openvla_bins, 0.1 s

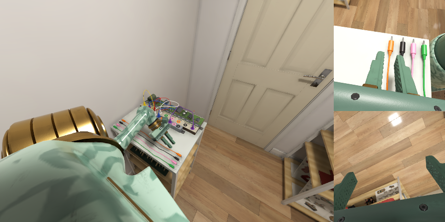R 449 301 -35, 0 74 67, -64 -51 57, 110. L 23 176 644, 63 77 13, -60 59 -54, 18. Base. Head 50 42. Camera 621, 0 -74 -67

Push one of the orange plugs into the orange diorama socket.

128 128 128 128 128 128 255 130 134 130 119 129 124 41 128 128 128 128 128
